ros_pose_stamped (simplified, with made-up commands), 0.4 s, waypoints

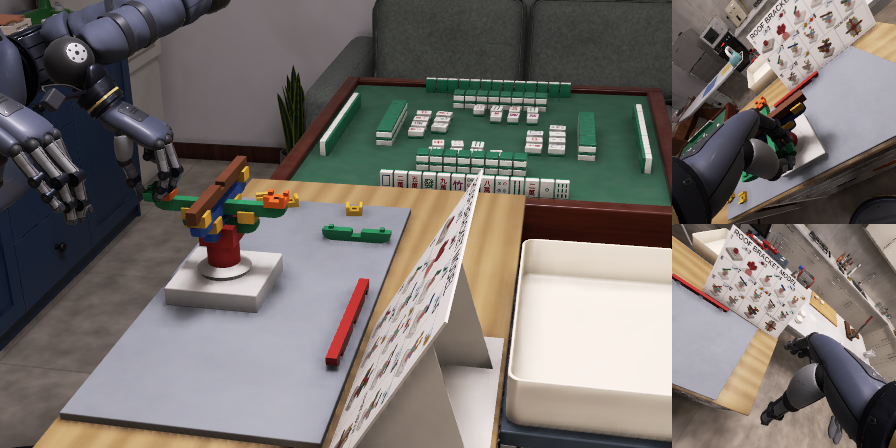R 424 -334 329, 0 0 -100, 100 0 0, 96, tips 15 -12 123, 21 106 124, 4 106 125, -13 107 122, -28 104 102. L 375 28 195, 3 2 -100, -100 -7 -3, 16, tips 15 -31 124, 24 -62 125, 7 -63 125, -10 -43 55, -22 -42 51. Camera 1033 -1199 743, -26 87 -41, 96 28 -2
right_pose: {position: {x: 0.4244, y: -0.3339, z: 0.3291}, orientation: {x: -0.707, y: -0.707, z: 0.000, w: 0.000}}
right_gripper: {position: 0.0960}
right_thumb: {thumb_x: 0.0149, thumb_y: -0.0120, thumb_z: 0.1231}
right_index: {index_x: 0.0211, index_y: 0.1056, index_z: 0.1242}
right_middle: {middle_x: 0.0039, middle_y: 0.1063, middle_z: 0.1253}
right_ring: {ring_x: -0.0126, ring_y: 0.1067, ring_z: 0.1216}
right_little: {little_x: -0.0281, little_y: 0.1044, little_z: 0.1022}
left_pose: {position: {x: 0.3748, y: 0.0278, z: 0.1949}, orientation: {x: -0.731, y: 0.682, z: -0.004, w: 0.019}}
left_gripper: {position: 0.0162}
left_thumb: {thumb_x: 0.0147, thumb_y: -0.0314, thumb_z: 0.1243}
left_index: {index_x: 0.0241, index_y: -0.0625, index_z: 0.1254}
left_middle: {middle_x: 0.0067, middle_y: -0.0627, middle_z: 0.1254}
left_ring: {ring_x: -0.0100, ring_y: -0.0434, ring_z: 0.0554}
left_little: {little_x: -0.0219, little_y: -0.0422, little_z: 0.0506}

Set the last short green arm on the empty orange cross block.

right_pose: {position: {x: 0.4242, y: -0.3338, z: 0.3292}, orientation: {x: -0.707, y: -0.707, z: 0.000, w: 0.000}}
left_pose: {position: {x: 0.3942, y: 0.0522, z: 0.2420}, orientation: {x: -0.778, y: 0.628, z: -0.004, w: 0.019}}
left_gripper: {position: 0.0293}
left_thumb: {thumb_x: 0.0147, thumb_y: -0.0247, thumb_z: 0.1243}
left_index: {index_x: 0.0241, index_y: -0.0689, index_z: 0.1254}
left_middle: {middle_x: 0.0067, middle_y: -0.0692, middle_z: 0.1255}
left_ring: {ring_x: -0.0100, ring_y: -0.0408, ring_z: 0.0602}
left_little: {little_x: -0.0215, little_y: -0.0401, little_z: 0.0542}
